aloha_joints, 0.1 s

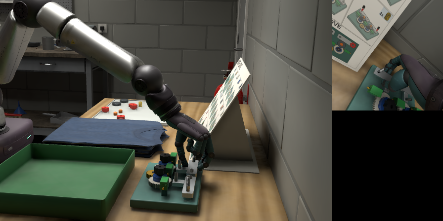R joints 23 43 10 76 5 25 -19, 699 -149 49, 1 -2 -100, 100 -4 1, 23, tips 15 27 124, 24 65 126, 6 65 126, -10 43 56, -22 42 51. Torso joints 566. Base. Camera 733 -1094 412, -11 97 -24, 99 11 2
[0.398, 0.742, 0.173, 1.327, 0.080, 0.437, -0.338, 0.24, 0.015, 0.027, 0.124, 0.024, 0.065, 0.126, 0.006, 0.065, 0.126, -0.010, 0.043, 0.056, -0.022, 0.042, 0.051, 0.566, 0.000, 0.000, 0.000]

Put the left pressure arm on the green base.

[0.391, 0.705, 0.167, 1.319, 0.079, 0.479, -0.325, 0.44, 0.015, 0.016, 0.123, 0.024, 0.077, 0.125, 0.006, 0.076, 0.125, -0.010, 0.041, 0.058, -0.021, 0.040, 0.054, 0.566, 0.000, 0.000, 0.000]
